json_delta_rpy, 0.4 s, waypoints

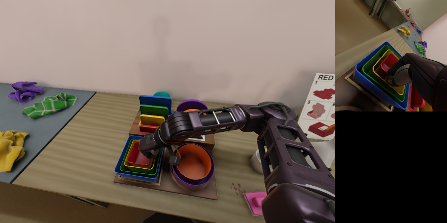R 341 33 85, 1 0 -100, 20 98 0, 0, tips 13 31 105, 18 42 105, 4 42 105, -10 40 102, -24 40 92. Base. Head -6 45. Camera 132 -10 521, 70 -7 -71, -11 -99 0

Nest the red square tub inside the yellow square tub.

{"arm": {"position": {"x": -4.0, "y": -2.4, "z": -7.4}, "rotation": {"roll": -3.9, "pitch": 0.5, "yaw": 0.0}, "thumb": {"thumb_x": -0.5, "thumb_y": 18.1, "thumb_z": -7.1}, "index": {"index_x": -1.6, "index_y": -11.5, "index_z": -4.7}, "middle": {"middle_x": 0.1, "middle_y": -1.2, "middle_z": -0.5}, "ring": {"ring_x": 0.1, "ring_y": -3.1, "ring_z": -1.6}, "little": {"little_x": 0.1, "little_y": -0.3, "little_z": -0.1}}, "base": {"forward": 0.1, "left": -0.1, "turn_left": 0.0}}
